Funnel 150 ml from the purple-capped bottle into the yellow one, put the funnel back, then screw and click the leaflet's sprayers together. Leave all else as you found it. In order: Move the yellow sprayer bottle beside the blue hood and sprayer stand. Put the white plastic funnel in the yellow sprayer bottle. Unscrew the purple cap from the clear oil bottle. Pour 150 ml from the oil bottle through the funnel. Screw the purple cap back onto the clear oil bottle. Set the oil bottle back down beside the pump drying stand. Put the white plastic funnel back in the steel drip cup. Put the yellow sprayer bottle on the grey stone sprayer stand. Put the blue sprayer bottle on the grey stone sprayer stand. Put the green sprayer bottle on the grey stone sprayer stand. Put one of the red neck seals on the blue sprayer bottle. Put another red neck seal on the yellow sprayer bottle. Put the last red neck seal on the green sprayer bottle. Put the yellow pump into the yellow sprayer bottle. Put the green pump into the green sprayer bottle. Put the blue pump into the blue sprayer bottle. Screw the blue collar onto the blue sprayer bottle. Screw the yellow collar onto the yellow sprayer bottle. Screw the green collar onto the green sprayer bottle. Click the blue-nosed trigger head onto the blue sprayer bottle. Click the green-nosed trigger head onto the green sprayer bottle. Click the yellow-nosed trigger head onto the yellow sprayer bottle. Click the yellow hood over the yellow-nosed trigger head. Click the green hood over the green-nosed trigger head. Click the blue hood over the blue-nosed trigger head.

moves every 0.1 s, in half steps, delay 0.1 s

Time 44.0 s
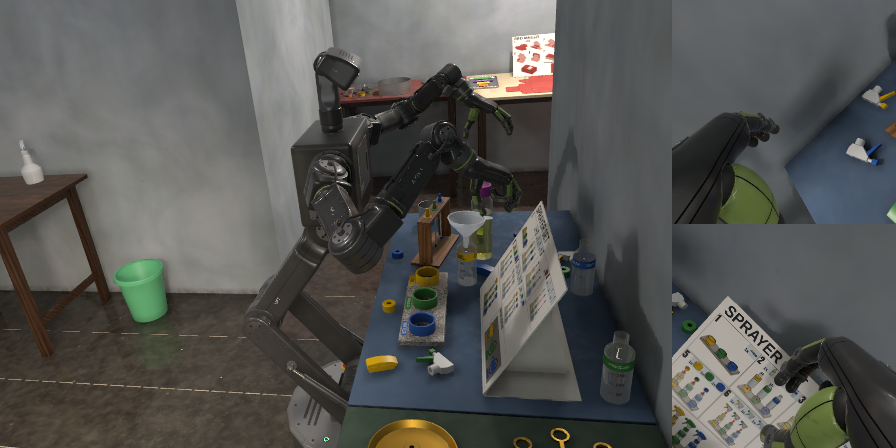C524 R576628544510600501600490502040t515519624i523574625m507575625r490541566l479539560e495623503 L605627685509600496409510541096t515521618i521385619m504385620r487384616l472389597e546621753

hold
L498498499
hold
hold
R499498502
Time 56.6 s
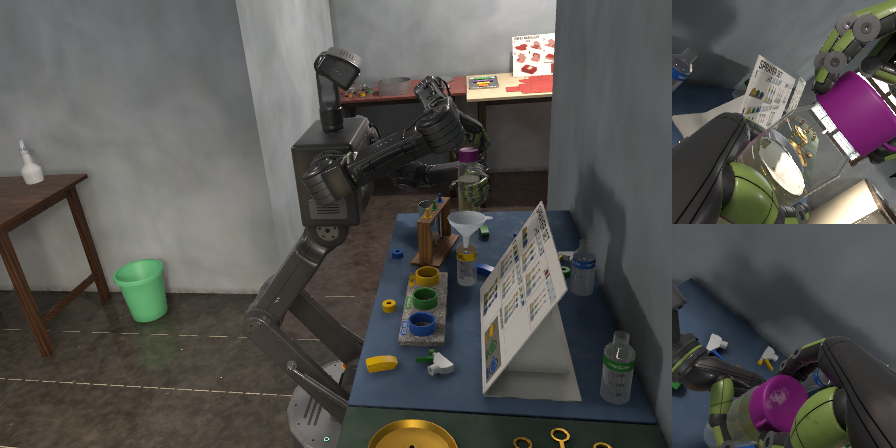C524 R579626635499600499599501489047t515514624i524577626m507577625r490543556l478541551e549583561 L573647628421502439439502579028t516483625i520439623m504442622r487436622l472411609e544670727

Lt500478497l500505501
R496496499500492500500
R496494499500482500500
R497494498500474500500
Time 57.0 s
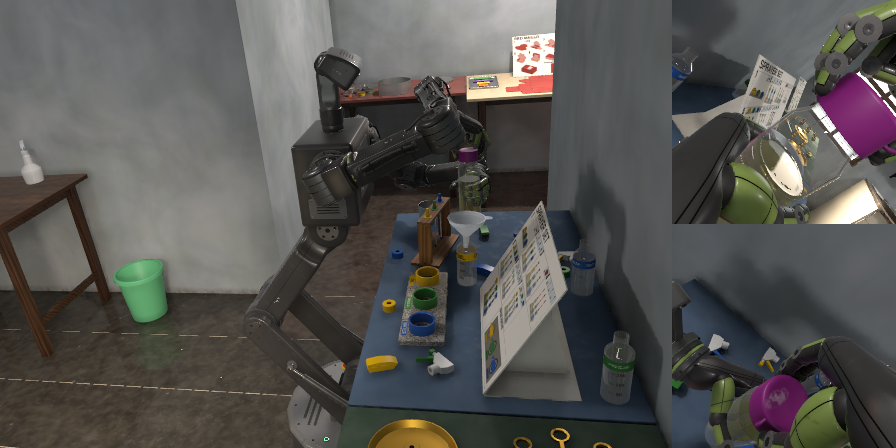C524 R579626635500600499600500493047t516514624i524577626m506577625r490543556l478541551e549583560 L573647628421502439439502579028t515484625i521439623m504442622r487436622l473414610e544670727

R497494498501468498500
R497494498503460499500t498542487i498476494
R497494501502450501500
R496494502500440500500t492542487m500481494
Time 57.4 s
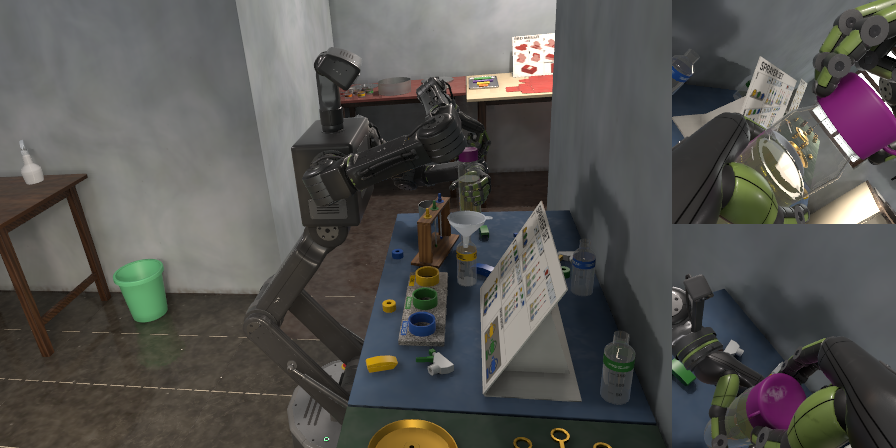C524 R580626635500600499599500517046t525515624i522577626m505574625r490543556l478541551e548587555 L573647628422502437438502578028t515484625i521439623m504442622r487436622l473414609e543670727

R494494501500430500500t488542486m501482494
R493496503502414501500t483541486i500474493e495546458 Li500511497
R493496503502402501500t479540486
R493494503502394501500t476540486
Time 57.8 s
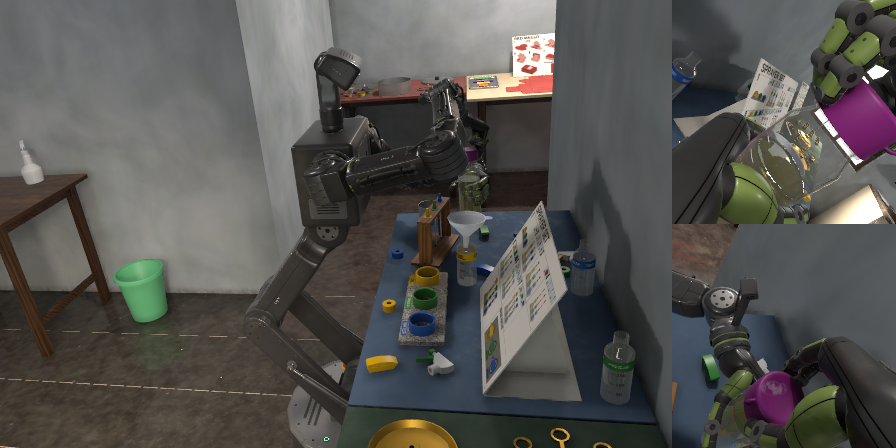C524 R580626635500600498577501563044t532517624i522578626m503573625r490543556l478541551e548594547 L573647628423502436436503577028t515483625i521439623m504442622r487436622l473413609e543670728

R494496501502394501500
R499496497502398501500t495540487i497477494m501478492
R499496497502400501500t506538489m499475491 Li499511498l499502500
R498496499503400499500t511538490i496480495
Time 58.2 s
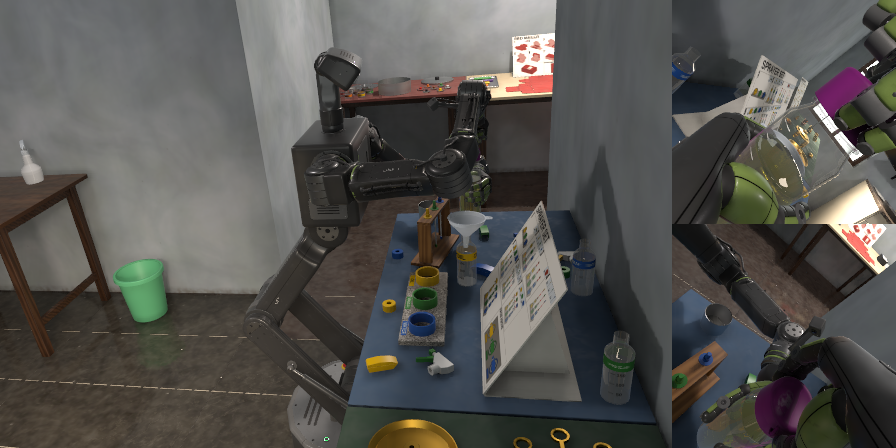C524 R579625636499600498513502599045t501517622i526575625m508579626r490543556l478541551e550605548 L573647628421501438438501579028t517483625i521438623m504442622r487436622l472414610e544670727

R497496501503400499500t513538489
R494496501502400501500t513539489i496480495e521488575 Li500514496l500502500
R494496501500400500500e512452574
R494494501500400500500t510541488e507436582
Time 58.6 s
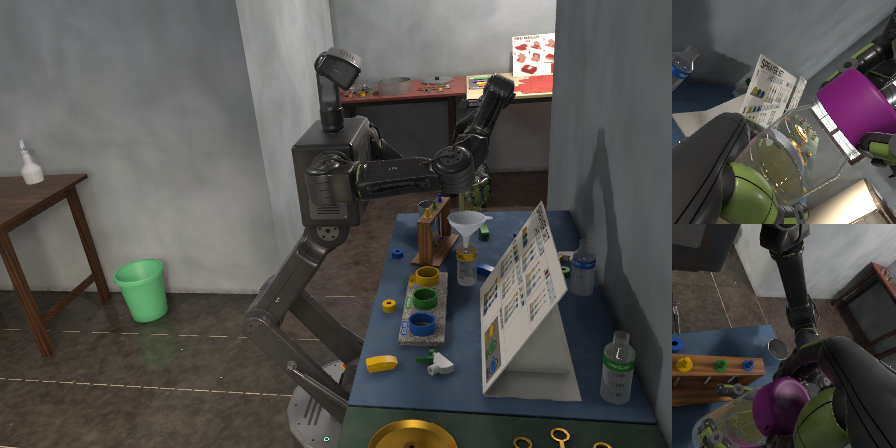C524 R579625636500600499443501582047t508514624i525575625m507577626r490543556l478541551e556608561 L573647628421501439439501579028t515483625i521438624m504442622r487436622l472416609e544670727

R493494500502406501500e501440583
R494496498502422501500e496450573 Lt500478497l499503500
R494496498500444500500e492458555
R495496497500470500500e493470534 Li499512497r500504499l499503500
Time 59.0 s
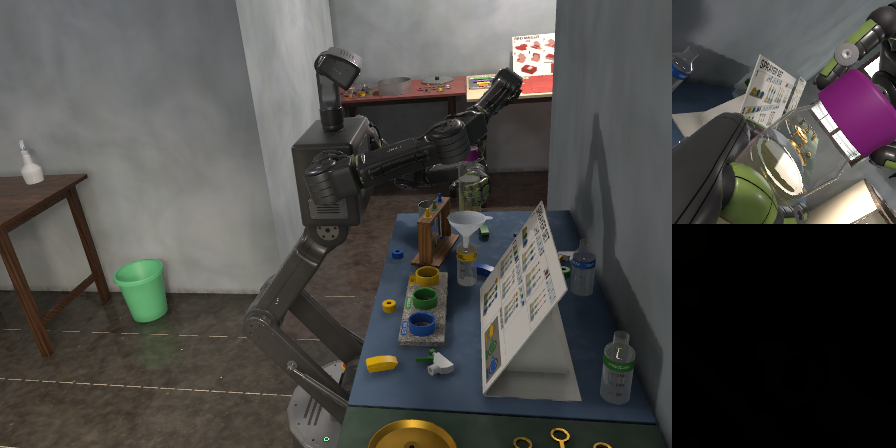C524 R579625636500600500406500534047t512514624i525575625m507576626r490543556l478541551e556596577 L573647628421501439439502579028t514482625i522438623m504442622r487436622l473417609e543670727

Rt506542487i496478495m499479492 Lt501478497r500505498l499504501
hold
R496496499499498502500 Lt502477497i499513496r500502500l499504500
R496496499
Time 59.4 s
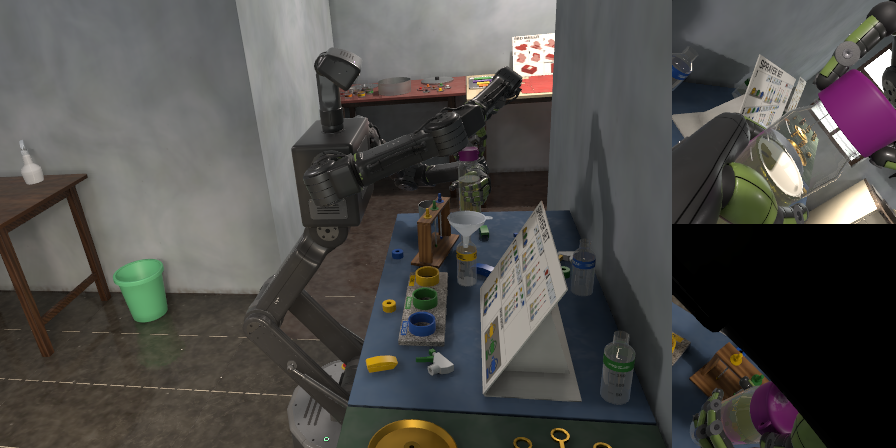C524 R579625636500600499403500526047t513514624i524576626m506576626r490543556l478541551e555592580 L573647628421501439439502579028t514483625i521438623m504442622r487438621l472418609e544670727

hold
R496498499t504533492i497483496m500484494 Lr501500500l499504500
Rt501511499i499494499m500494499
Rt500499500i500501500m500501500 Li500511497l499505500
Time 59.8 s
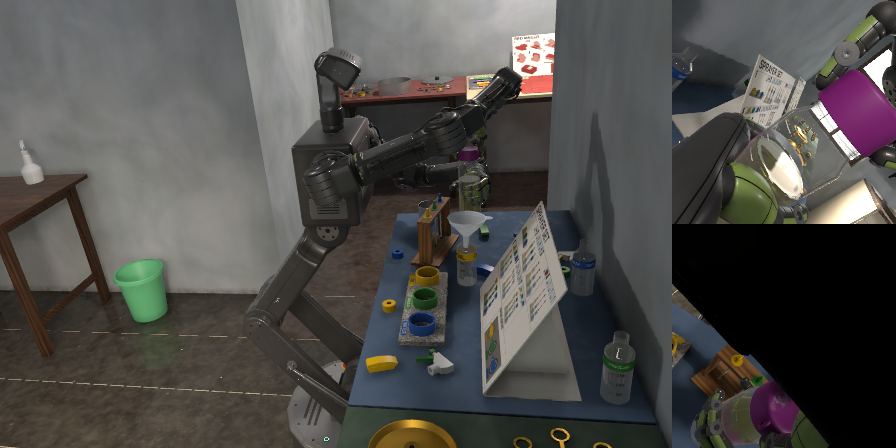C524 R579625636500600499403500525048t513513624i524576626m506576626r490543556l478541551e555592581 L573647628421501439439502579028t514483625i521439623m504442622r488437622l472421609e544670727

Rt500497500i500503500m500503500 Lr500502499
Rt500496500i500505500m500505500
Rt501487499i500516499m500515499r500498504l500500503 Lr500502499l499505501
Rt501485499i500516500m500516499r500499503l500499503
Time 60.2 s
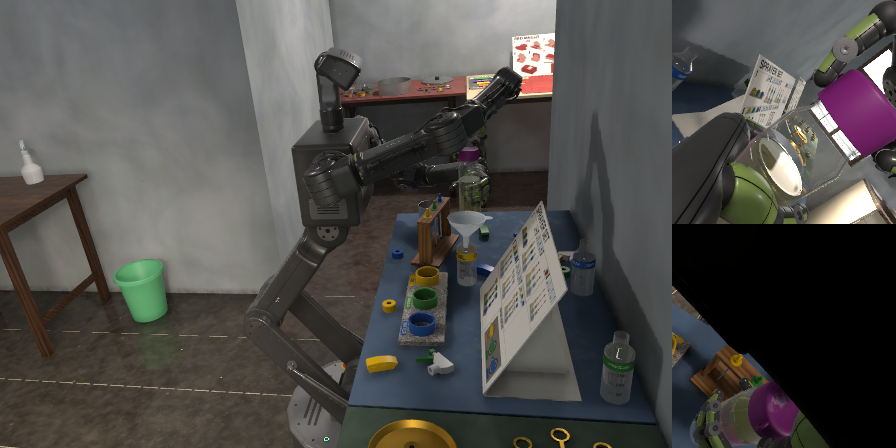C524 R579625636499600499403500525057t513508624i524580626m506580626r490543556l478541551e555592581 L573648628421501439439502579028t515483625i521439623m504442622r488438621l472422608e544670727

Rt501491500r500498507l501498506
Rt501499500r500499504
Rr500500504l500500503
R497498498501504498500r500500502l500500502
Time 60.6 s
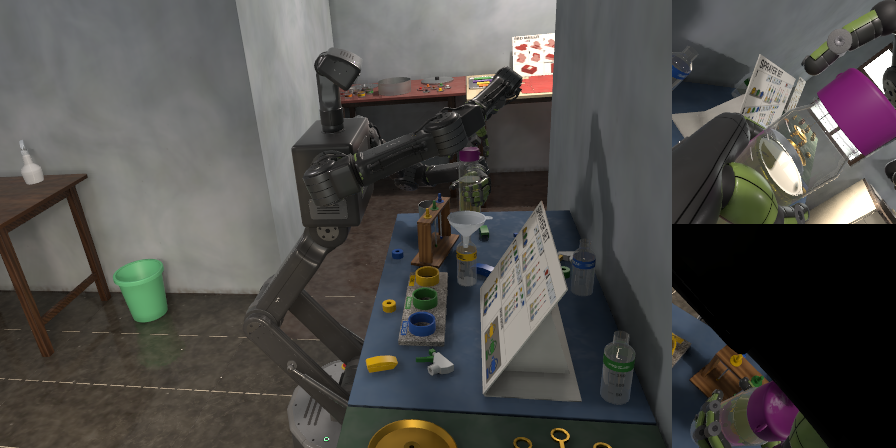C524 R579625636499600499403500525082t515498624i524595626m506595625r490541562l479539557e555592581 L573647628421501439439502579028t515483625i521439623m504442622r488438621l472422609e544670727

R497498498500522500500r500500502
R497498498500546500500e497496454
R498498496501574498500m501500500r500499501l501500501
R499496494501596498500r500499501e480486399
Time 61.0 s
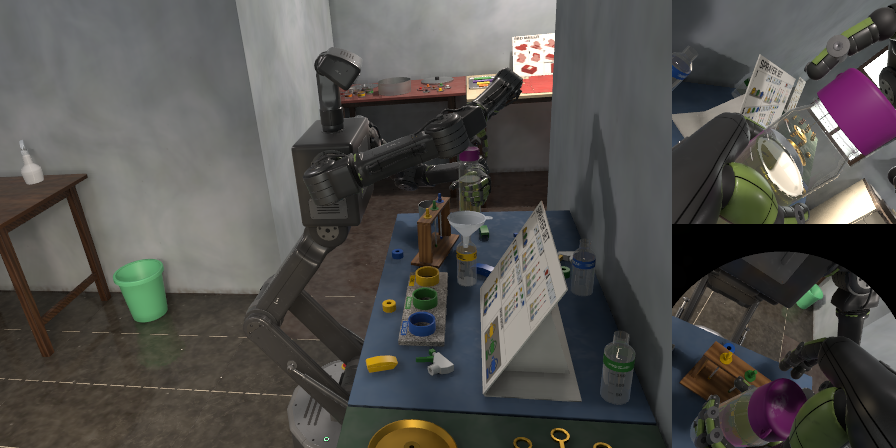C524 R579625636500600499412500547081t515499624i524595626m506595625r490541565l478539559e555592576 L573647628421501439439502579028t515483625i521439623m504442622r488438621l472422609e544670727

R499496494503606499500r500499501
R498496496503608499500e459468404
R498496499501608498500
R497496501501608498500e441436440 Lt501476496r500501500l500504500
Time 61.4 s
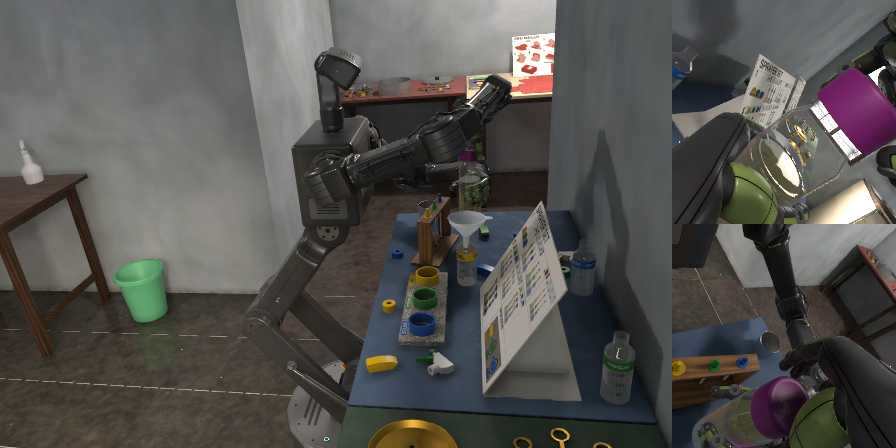C524 R579625635500600499471501596081t515499624i524595626m507595625r490540566l479539559e548587555 L573647627421501439439502579028t515483625i521439623m504442622r488438621l472422609e544670727

R497496501503606499500
R497496498503602499500e427400496
R497496498501598498500 Lr500500501l500504500
R494496501501598498500e413376571
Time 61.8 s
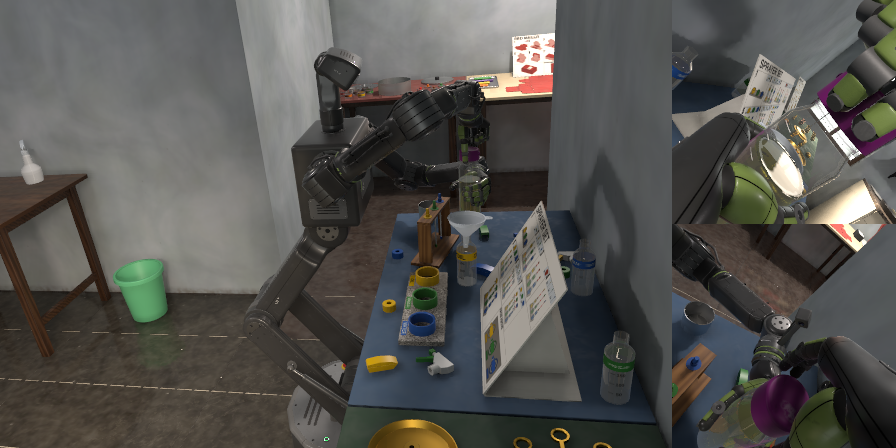C524 R579626635499600499546502589081t515499624i524595626m507595625r490540566l479539559e535570547 L573647628421501439439502579027t515482625i521439623m504442622r488438621l472423609e544670727

R496496502501598498500 Lr500499501
R497496501500600500500 Lr500497500
R497498498500602500500e429440631
R498500496498606499500e468476604 Li500510498r500502499l500503500
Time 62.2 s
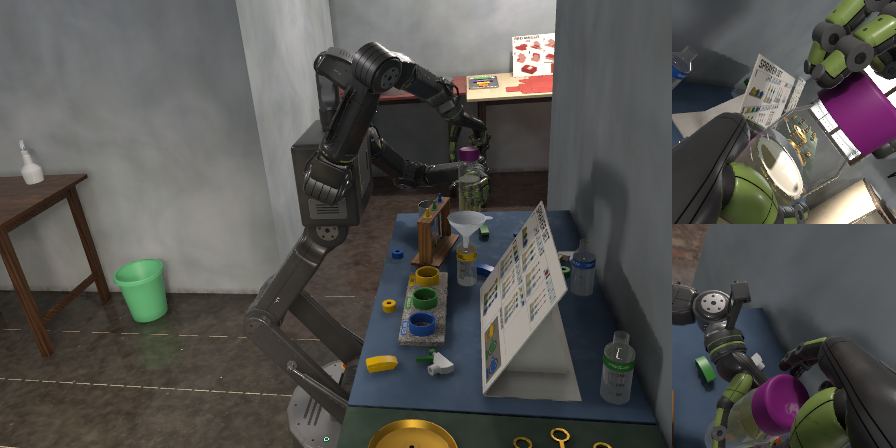C524 R579625635498600499594502534081t515499624i524595626m507595625r490540566l479539559e516546567 L573647628421501439439502579027t515482625i521439623m504442622r488436622l472423608e544670727

R498498496498608499500e510504577 Lr500506498
R498498496500608500500e542520558
R498500496500608500500e563536550 Li499513496r500500501
R497500498500608500500e576552545
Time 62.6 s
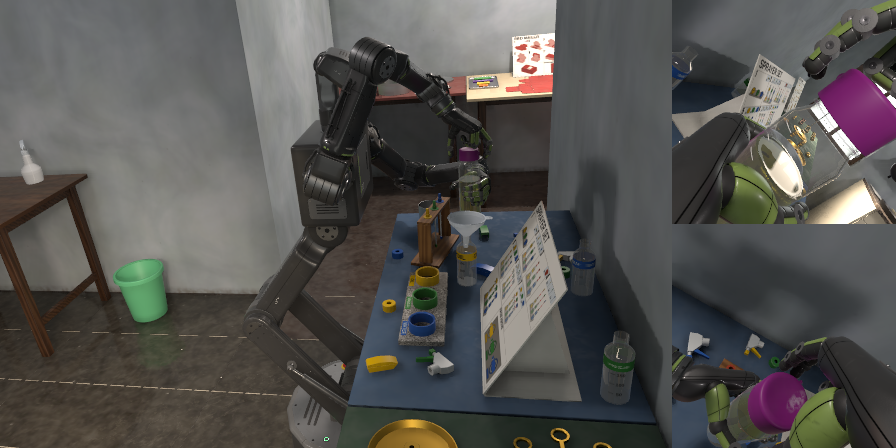C524 R580625634499600500590500456081t515499624i524595626m507595625r490540566l479539559e515545585 L573647628421501439439502579027t515482625i521438624m504442622r488439621l472423608e544670726

R494500498499594502500e573556535 Lt501476496r500498501
R494498498499572502500e561550525 Li500511497r500497500
R494500498499544502500
R494500498499518502500e520516506 Lt501477496i500510498r500503499
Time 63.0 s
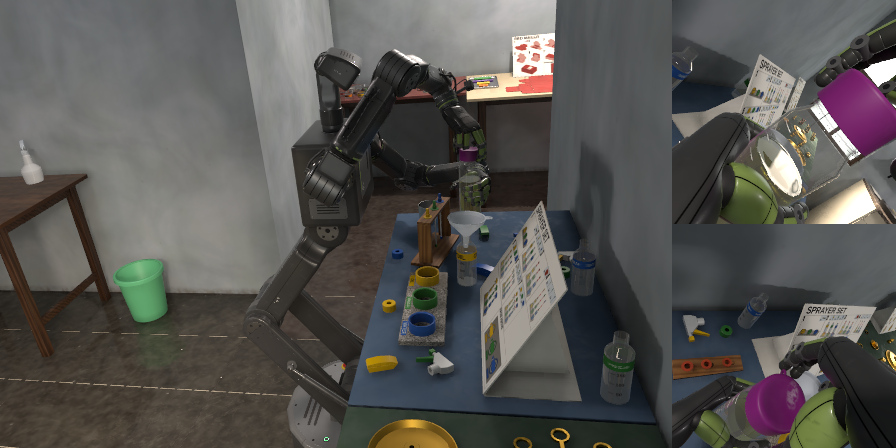C524 R579625634500600499547499412081t515499624i524595626m507595625r490540566l479539559e529555592 L573647628421501439439502579027t515482625i521438623m504442622r488435622l472423608e544670726

Lr500506498
R497498498
Rt500503501m500499500 Li500513496r500499501
R500498500t500514501i499489500m500488500
